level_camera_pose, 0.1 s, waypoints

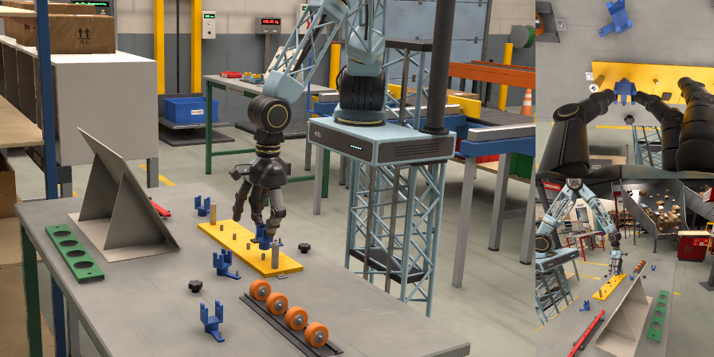R 10 539 1569, -1 100 -1, -49 0 87, 31, tips 0 -28 176, 30 95 176, 0 26 178, -30 95 176. Base. Camera 645, 1 26 97, 100 -3 0
R502635642499600499451500587031t500500500i500500500m500500500r500500500 B500500500

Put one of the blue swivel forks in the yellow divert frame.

R502635642499600499451500587016t500514496m500479493
